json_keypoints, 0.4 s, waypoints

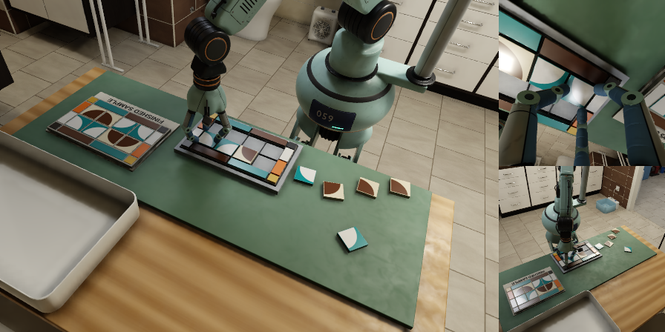R 432 -247 902, 0 0 -100, 0 -100 0, 43, tips 0 -30 147, 25 15 147, -26 15 147. Base. Camera 1034 91 1516, -65 -23 -72, -42 90 9
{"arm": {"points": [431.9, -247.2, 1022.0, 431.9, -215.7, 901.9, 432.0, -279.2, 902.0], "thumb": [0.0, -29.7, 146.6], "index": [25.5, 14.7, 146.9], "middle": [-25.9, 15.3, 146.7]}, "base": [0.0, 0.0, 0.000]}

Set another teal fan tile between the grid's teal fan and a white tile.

{"arm": {"points": [431.6, -247.4, 1022.1, 431.7, -203.6, 902.0, 431.8, -291.6, 902.2], "thumb": [0.0, -43.1, 146.3], "index": [37.5, 21.6, 146.8], "middle": [-37.0, 21.2, 146.5]}, "base": [0.0, -0.2, 0.000]}
